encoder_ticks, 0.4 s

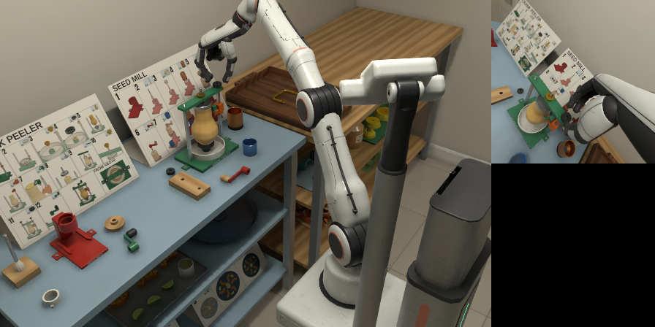R joints 28 32 39 -1 102 -80, 708 -194 264, 2 3 -100, 90 42 3, 36, tips 22 37 176, 34 95 178, 9 95 178, -14 58 93, -31 55 85. Torso joints 334. Base. Camera -325 853 985, 53 -60 -59, -77 -64 -4
2363,2417,2488,2037,3209,1134,36,22,37,176,34,95,178,9,95,178,-14,58,93,-31,55,85,334,0,0,2048

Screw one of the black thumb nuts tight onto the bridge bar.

2362,2418,2512,2044,3210,1097,28,22,41,176,34,92,178,9,90,178,-14,58,93,-30,55,84,334,0,0,2048
